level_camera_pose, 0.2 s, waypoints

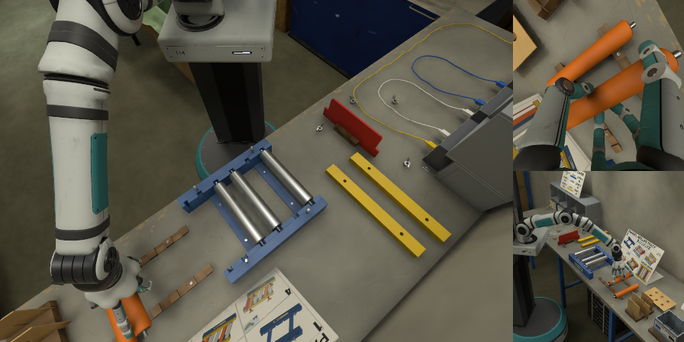R -363 628 -7, -23 96 -18, 76 30 58, 36, tips 0 -26 147, 90 -29 145, 15 22 146, -14 22 146, -91 -29 145. Camera 721, -6 90 44, 100 7 0
R409657248477596482576530558036t500500500i500500500m500500500r500500500l500500500

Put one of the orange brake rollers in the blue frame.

R419652256483598487577521560022t500520490i498500501m494484493r506484492l502500501
